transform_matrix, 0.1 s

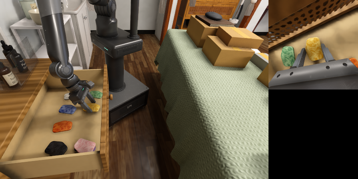R 418 436 23, -30 27 -92, 66 75 1, 54. Camera 564 919 543, -50 -57 -65, -77 63 5
matrix: -0.690 0.661 -0.296 0.418 0.605 0.751 0.267 0.436 0.398 0.005 -0.917 0.023; gripper: 0.054

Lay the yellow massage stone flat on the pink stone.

matrix: -0.682 0.670 -0.293 0.428 0.614 0.742 0.270 0.453 0.398 0.004 -0.917 0.045; gripper: 0.044
